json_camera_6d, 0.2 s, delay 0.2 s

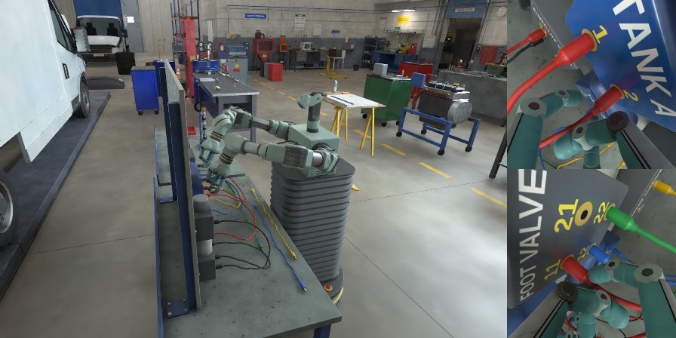R -255 -10 1531, -43 91 2, 86 40 33, 17, tips 0 29 102, 10 -1 133, -11 -1 133. L -199 92 1381, -49 84 23, -82 -36 -44, 32, tips 0 -29 102, 19 -11 146, -19 -10 146. Base. Camera 973, 1 -91 -42
{"right": {"position": [-0.255, -0.010, 1.531], "rotation": [-0.289, -0.152, 0.945, 0.858, 0.397, 0.326], "gripper": 0.017, "thumb": [0.000, 0.029, 0.102], "index": [0.010, -0.001, 0.133], "middle": [-0.011, -0.001, 0.133]}, "left": {"position": [-0.199, 0.092, 1.381], "rotation": [0.290, 0.406, -0.867, -0.822, -0.358, -0.442], "gripper": 0.032, "thumb": [0.000, -0.029, 0.102], "index": [0.019, -0.011, 0.146], "middle": [-0.019, -0.010, 0.146]}, "base": [0.000, 0.000, 0.000]}

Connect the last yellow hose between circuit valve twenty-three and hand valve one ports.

{"right": {"position": [-0.253, -0.011, 1.531], "rotation": [-0.289, -0.152, 0.945, 0.857, 0.399, 0.326], "gripper": 0.040, "thumb": [0.000, 0.029, 0.102], "index": [0.022, 0.013, 0.146], "middle": [-0.023, 0.012, 0.146]}, "left": {"position": [-0.198, 0.091, 1.381], "rotation": [0.290, 0.406, -0.867, -0.822, -0.360, -0.443], "gripper": 0.031, "thumb": [0.000, -0.029, 0.102], "index": [0.019, -0.010, 0.146], "middle": [-0.018, -0.010, 0.146]}, "base": [0.000, 0.000, 0.000]}
